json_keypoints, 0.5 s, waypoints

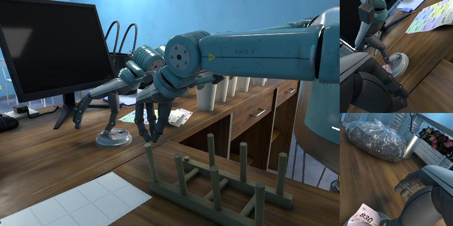R 747 -58 1002, 19 22 -96, 98 0 20, 60, tips 15 21 125, 21 96 126, 4 96 125. L 613 65 1022, 5 -7 -100, -60 79 -8, 0, tips 13 -39 124, 22 -48 125, 4 -49 125. Camera 644 595 1242, -12 -94 -30, -99 13 0
{"right": {"points": [724.4, -84.6, 1116.6, 708.4, -58.3, 994.0, 786.4, -57.9, 1009.7], "thumb": [15.3, 21.2, 125.1], "index": [21.0, 95.9, 125.6], "middle": [4.3, 95.7, 125.0]}, "left": {"points": [607.2, 73.9, 1141.5, 606.8, 73.3, 1021.0, 618.9, 57.5, 1022.7], "thumb": [13.4, -38.8, 123.7], "index": [21.7, -47.6, 124.7], "middle": [4.2, -49.2, 125.0]}}

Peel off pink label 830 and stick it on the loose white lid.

{"right": {"points": [724.5, -84.4, 1112.0, 707.4, -58.4, 989.0, 787.6, -58.2, 1005.2], "thumb": [14.7, 19.6, 125.3], "index": [21.0, 95.4, 124.9], "middle": [4.3, 95.8, 125.0]}, "left": {"points": [614.0, 74.1, 1134.5, 613.9, 74.0, 1014.0, 626.1, 58.2, 1015.7], "thumb": [27.3, -47.2, 120.7], "index": [23.5, -65.7, 128.0], "middle": [3.7, -57.2, 127.5]}}
